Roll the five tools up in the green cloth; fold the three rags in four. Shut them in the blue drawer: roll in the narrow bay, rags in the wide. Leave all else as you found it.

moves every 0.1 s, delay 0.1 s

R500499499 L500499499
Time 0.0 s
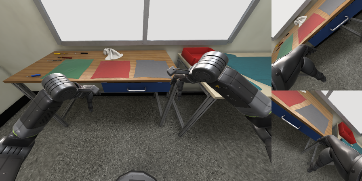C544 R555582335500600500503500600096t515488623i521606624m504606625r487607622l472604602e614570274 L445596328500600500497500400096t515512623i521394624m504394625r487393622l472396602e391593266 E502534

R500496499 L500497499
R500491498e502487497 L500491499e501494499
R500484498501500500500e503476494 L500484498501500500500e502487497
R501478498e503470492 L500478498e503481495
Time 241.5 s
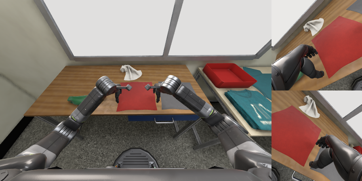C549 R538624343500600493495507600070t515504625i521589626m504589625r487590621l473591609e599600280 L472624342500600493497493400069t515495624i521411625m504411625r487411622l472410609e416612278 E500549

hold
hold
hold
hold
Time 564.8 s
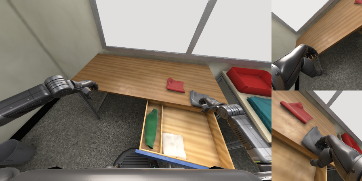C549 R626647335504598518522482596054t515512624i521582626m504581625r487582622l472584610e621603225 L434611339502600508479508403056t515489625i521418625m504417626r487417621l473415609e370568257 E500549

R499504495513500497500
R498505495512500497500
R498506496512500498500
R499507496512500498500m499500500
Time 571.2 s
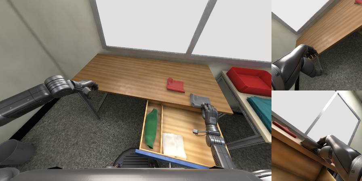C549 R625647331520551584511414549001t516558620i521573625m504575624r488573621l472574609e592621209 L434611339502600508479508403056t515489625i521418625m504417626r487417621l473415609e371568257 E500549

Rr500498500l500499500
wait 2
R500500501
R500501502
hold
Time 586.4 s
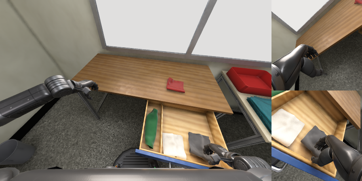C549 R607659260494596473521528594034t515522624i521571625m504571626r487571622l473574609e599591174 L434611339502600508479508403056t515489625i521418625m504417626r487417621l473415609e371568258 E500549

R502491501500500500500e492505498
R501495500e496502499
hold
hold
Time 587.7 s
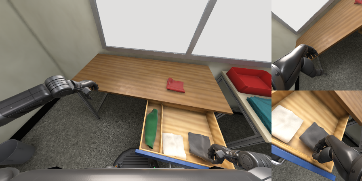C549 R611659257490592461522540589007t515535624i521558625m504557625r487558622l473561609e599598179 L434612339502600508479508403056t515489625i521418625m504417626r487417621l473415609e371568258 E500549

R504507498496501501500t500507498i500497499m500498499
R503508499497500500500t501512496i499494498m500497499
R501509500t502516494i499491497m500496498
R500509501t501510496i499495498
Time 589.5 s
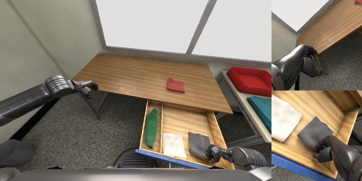C549 R613668258488589456522546586006t515537624i521558626m504557625r487558622l473560609e600601183 L434611339502600508479508403056t515489625i521418625m504417626r487417621l473415609e371568258 E500549

R502500507
R502500507
R502500507
R501498506
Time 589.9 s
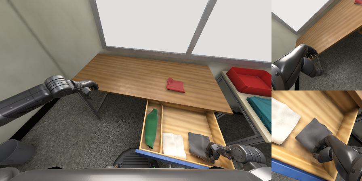C549 R614668261488589456523545586006t515537624i521558626m504557625r487558622l473560609e601602185 L434611339502600508479508403056t515489625i521418625m504417626r487417621l473415609e371568258 E500549

R501496505501500499500
R500494503
R500493501501500500500
R500493501501500500500
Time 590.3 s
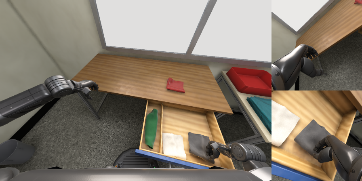C549 R614666262488590458523544587006t515537624i521558626m504557625r487558622l473560609e602602186 L434611339502600508479509403056t515489625i521418625m504417626r487417621l473415609e371568258 E500549

R500493501502500500500
R500493501
R500493501501500500500
R500493501501500499500
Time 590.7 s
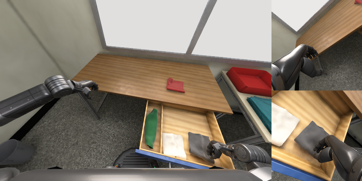C549 R614664262488591459523542588006t515537624i521558626m504557625r487558622l473560609e602601185 L434611339502600508479508403056t515489625i521418625m504417626r487417621l473415609e371568258 E500549

R500493501502500499500
R500493501
R500494501501500500500
R500493502501500500500
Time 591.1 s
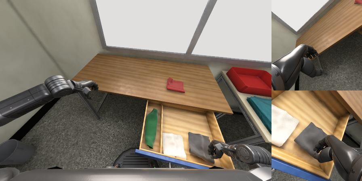C549 R614661263489592461523540589006t515537624i521558626m504557625r487558622l473560609e601600184 L434611339502600508479508403056t515489625i521418625m504417626r487417621l473415609e371568258 E500549

R500493502501500500500
R501493501501500499500
R501494501502500499500
R500496501
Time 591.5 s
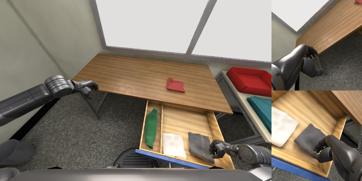C549 R615658263490592463524538589006t515537624i521558626m504557625r487558622l473560609e601600183 L434611339502600508479508403056t515489625i521418625m504417626r487417621l473415609e371568258 E500549

hold
hold
hold
R499496502502500500500t500495500i500505499m500505500r500505500l500505500
R499491504504500499500t500489500i500510499m500511500r500509500l500508500
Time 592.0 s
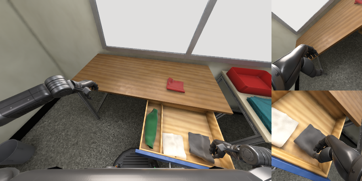C549 R615657263490593464524537590006t515536624i521558626m504557625r487558622l473560609e601599182 L434611339502600508479508403056t515489625i521418625m504417626r487417621l473415609e371568258 E500549

R498487506507499498500t500484500i500515500m500514500r501510500l499513500
R497484509511499497500t500482500i500517500m500517500r501512500l500513500
R496480511514499497500t500485500i500514500m500515500r500515500l501513500
R495477513515499496500t500491500l501509500
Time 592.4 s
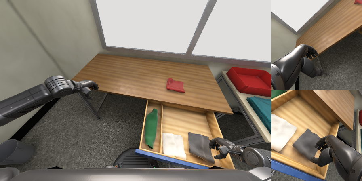C549 R614652266494597477524524594041t515518624i521575625m504575625r488571622l472575610e598599179 L434611339502600508479508403056t515489625i521418625m504417626r487417621l473415609e371568258 E500549

R495477517515499496500m500504500r500508500l500507500
R494480521513500497500
R493483527509500498500
R492487531506499498500
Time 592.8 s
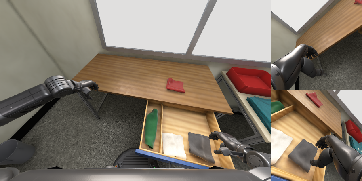C549 R612643275499600497524503597054t515512624i521581625m504581625r488582622l472584610e592600177 L434611339502600508479509403056t515489625i521418625m504417626r487417621l473415609e371568258 E500549

R493489534505499499500
R493490534505500499500
R492490534504500499500
R491489535504500499500
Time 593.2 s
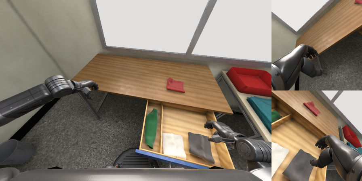C549 R608638289501600504523495597054t515512624i521581625m504581625r488582622l472584610e595607186 L434611339502600508479508403056t515489625i521418625m504417626r487417621l473415609e371568258 E500549

R492489535505500499500
R492490534505499499500
R492490534504499499500
R492490535505500499500
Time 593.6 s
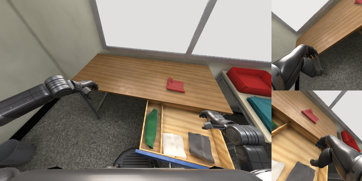C549 R605634304502599511522489597054t515512624i521581625m504581625r488582622l472584610e599613200 L434611339502600508479509403056t515489625i521418625m504417626r487417621l473415609e371568257 E500549

R492490534505500499500
R492490534504500499500
R492491535503500499500
R492494536
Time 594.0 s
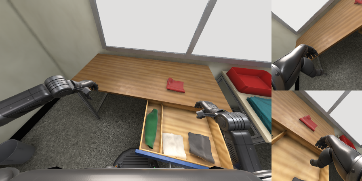C549 R601629320504598517522482596054t515512624i521581625m504581625r488582622l472584610e602618218 L434612339502600508479508403056t515489625i521418625m504417626r487417621l473415609e371568257 E500549

R492496536499499500500
R492497537497499501500
R492498537496500501500
R491499537495500502500
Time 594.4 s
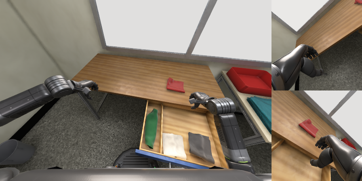C549 R598628334503599514521485597054t515512624i521581625m504581625r488582622l472584610e603619232 L434612339502600508479508403056t515489625i521418625m504417626r487417621l473415609e371568257 E500549

R491499537495500502500
R492499536495500501500
R492499536495500501500
R492499536495500501500
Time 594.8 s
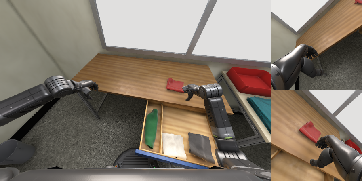C549 R594628349501600506522494597054t515512624i521581625m504581625r488582622l472584610e601617251 L434612339502600508479508403056t515489625i521418625m504417626r487417621l473415609e371568257 E500549

R492499536496500501500
R492500536496500501500
R493503536495500501500
R494508534495500501500
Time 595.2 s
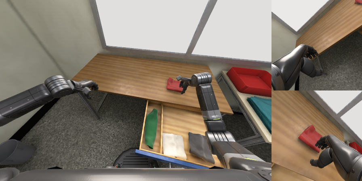C549 R590628365500600498522502598054t515512624i521581625m504581625r488582622l472584610e597613269 L434612339502600508479508403056t515489625i521418625m504417626r487417621l473415609e371568257 E500549

R497516530496500501500
R500522525496500501500
R501524516
R501523508
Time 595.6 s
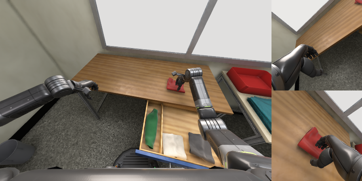C549 R589636377498600491521510597054t515512624i521581625m504581625r488582622l472584610e591607281 L434612339502600508479508403056t515489625i521418625m504417626r487417621l473415609e371568257 E500549

R501519501
R501513499
R501507499
hold
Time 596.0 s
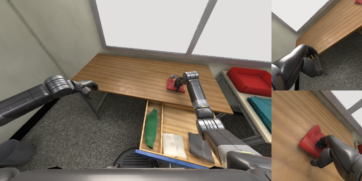C549 R589643378498600491521509597054t515512624i521581625m504581625r488582622l472584610e589608282 L434612339502600508479508403056t515489625i521418625m504417626r487417621l473415609e371568257 E500549

hold
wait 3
R501498497
hold
hold
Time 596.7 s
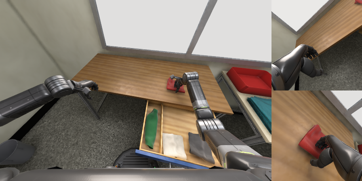C549 R589644378498600491521509597054t515512624i521581625m504581625r488582622l472584610e589608281 L434612339502600508479508403056t515489625i521418625m504417626r487417621l473415609e371568257 E500549

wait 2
R501500499
hold
R501501499
R500501499
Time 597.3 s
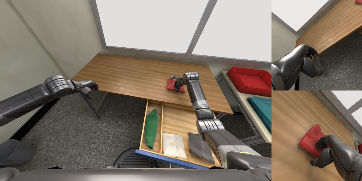C549 R590644378498600491521509597054t515512624i521581625m504581625r488582622l472584610e589608281 L434612339502600508479508403056t515489625i521418625m504417626r487417621l473415609e371568257 E500549

R500501499
R500500499
R500500499
R500500499
hold
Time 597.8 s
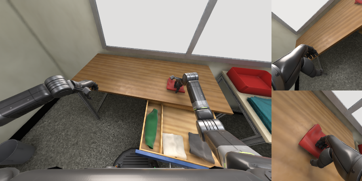C549 R589645377498600491521509597054t515512624i521581625m504581625r488582622l472584610e589608281 L434612339502600508479508403056t515489625i521418625m504417626r487417621l473415609e371568257 E500549

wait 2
R501500499
hold
R500501499
R500501499m501500500
Ri501501500
hold
R500501498
R500501495
R499501492
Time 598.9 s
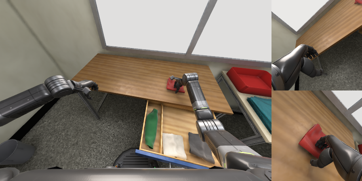C549 R590645378498600492522508597054t515512624i521581625m504581625r488582622l472584610e589609281 L434612339502600508479508403056t515489625i521418625m504417626r487417621l473415609e371568257 E500549

R499501488
R499502484i500500501m499500501
R498502481
R497502480500501501500
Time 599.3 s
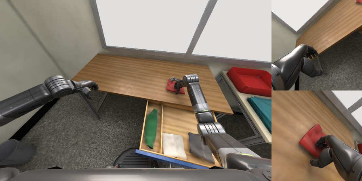C549 R589645373499600492521508597055t515512624i521582625m505582625r488582622l472584610e590611277 L434612339502600508479508403056t515489625i521418625m504417626r487417621l473415609e371568257 E500549

R498502479
R498502479500500500500i500498500m500498500
R498502479
R498502479i500498499
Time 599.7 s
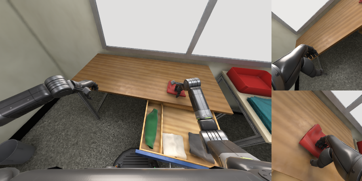C549 R588645366498600494522506597055t515512624i521582626m504582626r488582622l472584610e592615269 L434612339502600508479508403056t515489625i521418625m504417626r487417621l473415609e371568257 E500549

R498502479
R498502479
R498502479500500500500m499499500
R498502479
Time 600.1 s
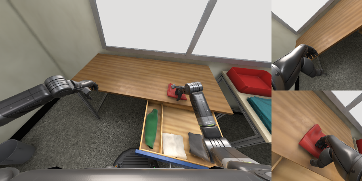C549 R587645357498600494522506597054t515512624i521580625m504581625r488582622l472584610e594618262 L434612339502600508479508403056t515489625i521418625m504417626r487417621l473415609e371568257 E500549

R498501479
R499502481500500500500i500501500
R499502483502500500500
R498503486505500499500m501499499
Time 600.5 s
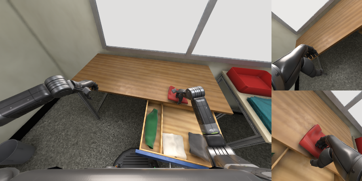C549 R586645349499600496522504597054t515512624i521581625m503581625r488582622l472584610e595620254 L434612339502600508479508403056t515489625i521418625m504417626r487417621l473415609e371568257 E500549

R498504489509500498500
R498504491512500498500m501499500
R499504492512500498500
R499503493512500497500
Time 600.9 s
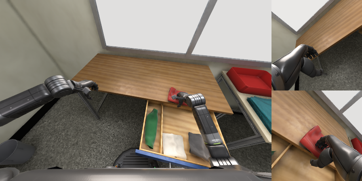C549 R585646345502600508522492597054t515512624i521581625m504581625r488582622l472584610e595623244 L434612339502600508479508403056t515489625i521418625m504417626r487417621l473415609e371568257 E500549

R499503494513500497500
R499504494513500498500
R499505494513501498500m500501500
R499505495513501497500
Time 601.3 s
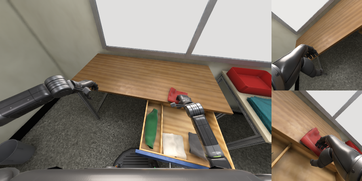C549 R584648343506596529521471593054t515512624i521581625m504581625r488582622l472584610e591626230 L434612339502600508479508403056t515489625i521418625m504417626r487417621l473415609e371568257 E500549

R499506495513500497500
R499507495513500497500
R499507495512500497500
R499507495512500497500
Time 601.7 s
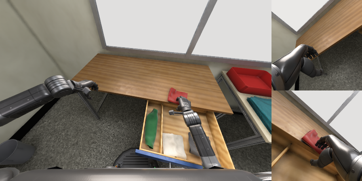C549 R584650342510589544520455587055t515512624i521582625m504582625r488582622l472584610e586627222 L434612339502600508479508403056t515489625i521418625m504417626r487417621l473415609e371568257 E500549

R499508496513500497500m500498500
R499508496513500498500
R500508496512500498500
R500508497512500497500i500498501m499497500
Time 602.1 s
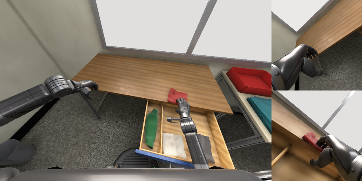C549 R584652341513577562517436575056t515512624i521583625m504583625r488582622l472584610e571629214 L434612339502600508479508403056t515489625i521418625m504417626r487417621l473415609e371568257 E500549

R500507497512500497500m499496500
R500506497512501498500i500497500
R500506497512501498500i500496500
R500505498511500498500i500496500m500496500
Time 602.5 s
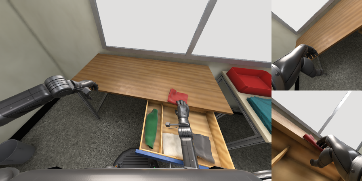C549 R583653340516563576514423562055t515512624i521583626m503583626r488582622l472584610e555630214 L434612339502600508479508403056t515489625i521418625m504417626r487417621l473415609e371568257 E500549

R501505499509500498500m500496499
R502505500507501498500
R502504500505501499500i500497499m501496499
R501504500503500500500
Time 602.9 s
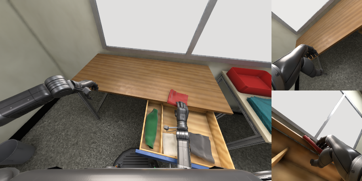C549 R583654339518553583511415552054t515512624i521582626m503582625r488582622l472584610e549630216 L435612339502600508479508403056t515489625i521418625m504417626r487417621l473415609e371568257 E500549

R502503500501500500500
Ri500497500
hold
hold
R502501503499501501500t500505500i500494500m500494500r500495500l500497500e503501500
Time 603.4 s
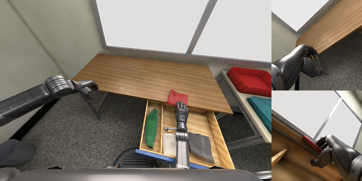C549 R583654339519550585511413549054t515512624i521582625m504581625r488582622l472584610e548630217 L435612339502600508479508403056t515489625i521418625m504417626r487417621l473415609e371568257 E500549

R503499506498502501500i500495500m500495500e504501501
R504496509496503501500t500502500i500499500m500499500r500494500l500495500e503501503
R504494510496503501500t500508499i500495500m500498500r500495500l500494500e502501505
R504491510t500501500i500499500m500499500r500498500l500498500e503501504
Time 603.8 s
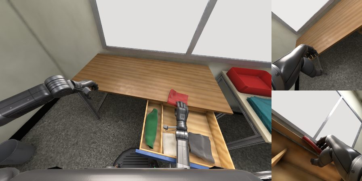C549 R584653340520552583512414550048t515516624i521579625m504579625r488577622l472580610e549631218 L435611339502600508479509403056t515489625i521418625m504417626r487417621l473415609e371568258 E500549

R502488508t501509499i500495500m500497500r500497500l500496500e505501502
R502487505t500498500i499500500m500499500r500502500l500502500e506500500
R502487503i500501500e506500499
R502487502i500501500e505500498
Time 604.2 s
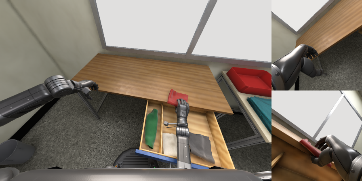C549 R584649343521553582514415552039t515522624i521575625m504576625r488574622l472576610e551631218 L435611339502600508479508403056t515489625i521418625m504417626r487417621l473415609e371568257 E500549

R501487502e505500498
R501487501e504500497
R501488501e504500497
R501490501e503500498
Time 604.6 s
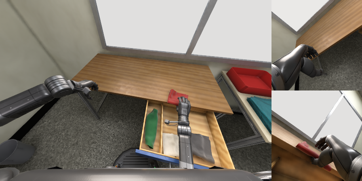C549 R585643344521553582514415552043t515518624i521576625m504577625r488576622l472579610e553631218 L434612339502600508479508403056t515489625i521418625m504417626r487417621l473415609e371568257 E500549

R501493501e502500499
R501497500e501500499
Re501500499
hold
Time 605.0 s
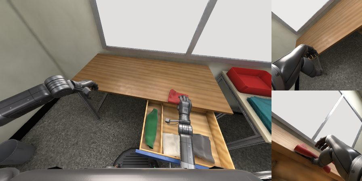C549 R585640344521553582514415552043t515518624i521576625m504577625r488576622l472579610e554631217 L434612339502600508479508403056t515489625i521418625m504417626r487417621l473415609e371568257 E500549

hold
R500500500502500500500t500502500i500497500m500497500r500497500l500499500
R500499499504500499500t500505500i500495500m500495500r500494500l500497500
R500500498505501499500i500495500e497500499
